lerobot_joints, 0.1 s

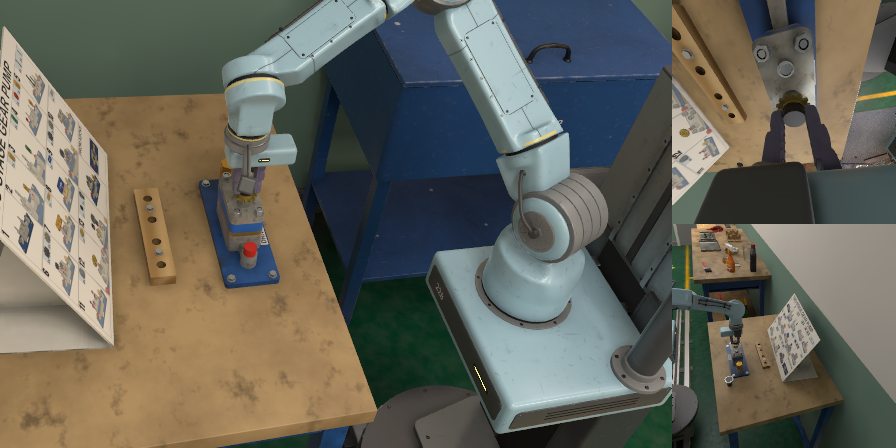R joints -115 -49 -115 105 -71 72 90, 516 -195 124, 0 1 -100, -100 -1 0, 21. Torso joints 524. Camera 821 788 1071, -32 -65 -69, -94 28 17
{"j1.pos": -115.3, "j2.pos": -48.9, "j3.pos": -115.1, "j4.pos": 104.9, "j5.pos": -70.6, "j6.pos": 71.9, "j7.pos": 89.7, "grip.pos": 29, "t1.pos": 524.1}

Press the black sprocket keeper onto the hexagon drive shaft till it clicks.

{"j1.pos": -115.3, "j2.pos": -48.8, "j3.pos": -115.0, "j4.pos": 104.8, "j5.pos": -70.5, "j6.pos": 72.2, "j7.pos": 89.5, "grip.pos": 50, "t1.pos": 524.3}
